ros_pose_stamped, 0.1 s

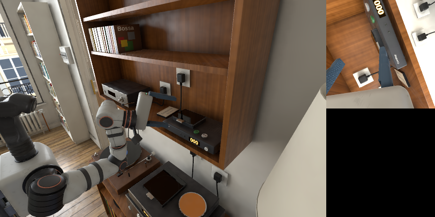R 475 -278 568, 83 -45 -32, -29 14 -95, 96. Camera 130 -689 892, 57 69 -44, 75 -66 -7
pose: {position: {x: 0.4750, y: -0.2785, z: 0.5677}, orientation: {x: -0.418, y: 0.697, z: -0.503, w: 0.294}}
gripper: {position: 0.0960}

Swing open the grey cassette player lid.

pose: {position: {x: 0.4751, y: -0.2754, z: 0.5646}, orientation: {x: -0.420, y: 0.702, z: -0.494, w: 0.294}}
